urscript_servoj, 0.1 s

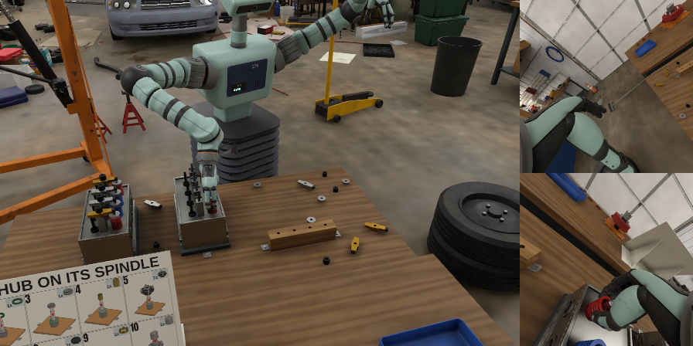R joints 96 84 -103 98 -137 66 -112, 569 -428 144, 1 0 -100, 81 -59 0, 20, tips 13 22 104, 18 53 105, 4 56 105. L joints 128 88 -66 92 142 -124 79, 458 316 536, 0 0 -100, -100 0 0, 81, tips 13 10 103, 18 -89 104, 3 -90 105. Torso joints 216. Base. Camera 1416 -851 834, -69 48 -53, 57 82 -1
servoj([1.6812, 1.4734, -1.7912, 1.7155, -2.3924, 1.1533, -1.9612]) # right
rq_move(192) # right
set_thumb([0.013, 0.022, 0.104]) # right
set_index([0.018, 0.053, 0.105]) # right
set_middle([0.004, 0.056, 0.105]) # right
servoj([2.2274, 1.5326, -1.1587, 1.6079, 2.4737, -2.1693, 1.3745]) # left
rq_move(0) # left
set_thumb([0.013, 0.010, 0.103]) # left
set_index([0.018, -0.089, 0.104]) # left
set_middle([0.003, -0.090, 0.105]) # left
set_torso([0.216])
set_base([0.000, 0.000, 0.0000])

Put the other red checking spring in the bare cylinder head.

servoj([1.6796, 1.4713, -1.7911, 1.7143, -2.3933, 1.1523, -1.9592]) # right
rq_move(196) # right
set_thumb([0.012, 0.022, 0.104]) # right
set_index([0.018, 0.054, 0.105]) # right
set_middle([0.004, 0.057, 0.105]) # right
set_base([0.000, 0.000, -0.0004])
